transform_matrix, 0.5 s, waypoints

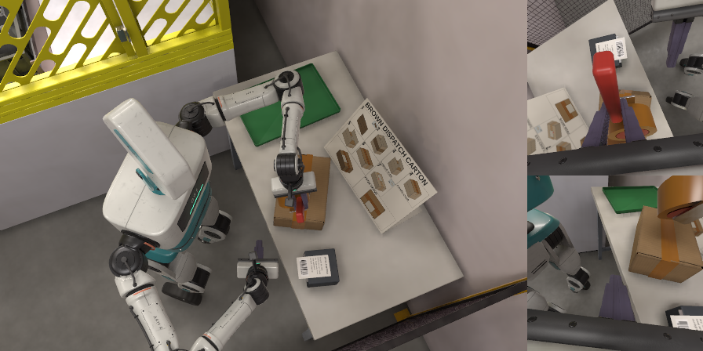R 344 -6 135, -22 68 -69, 95 32 1, 0. L 443 127 288, 23 -5 -97, -89 -41 -19, 22. Base. Camera 500 -349 1664, -14 36 -92, 94 33 -1
right matrix: -0.224 0.948 -0.225 0.344 0.657 0.317 0.684 -0.006 0.720 0.005 -0.694 0.135; gripper: 0.000
left matrix: 0.392 -0.890 0.233 0.443 -0.910 -0.413 -0.046 0.127 0.137 -0.194 -0.971 0.288; gripper: 0.022
base: 0.000 0.000 0.000

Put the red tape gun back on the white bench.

right matrix: -0.224 0.948 -0.226 0.343 0.658 0.318 0.683 -0.006 0.719 0.004 -0.695 0.135
left matrix: 0.392 -0.890 0.231 0.442 -0.910 -0.413 -0.045 0.128 0.135 -0.193 -0.972 0.289; gripper: 0.012
base: -0.001 0.000 -0.240
